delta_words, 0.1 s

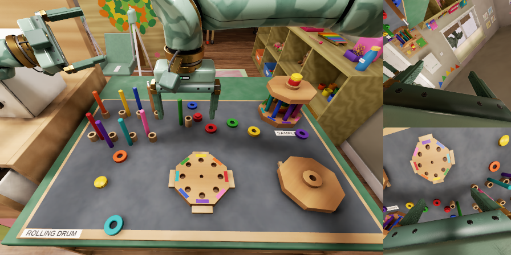R -12 264 298, 0 100 0, -100 0 0, 110. L -260 148 459, 86 -7 50, -39 -73 56, 110. Base. Head 0 46. Camera 440, 0 73 69, 100 0 0

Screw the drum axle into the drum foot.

R right 0 L right 53 down 35 away 6 tipaway 4 cw 10 tipleft 15 B500500500
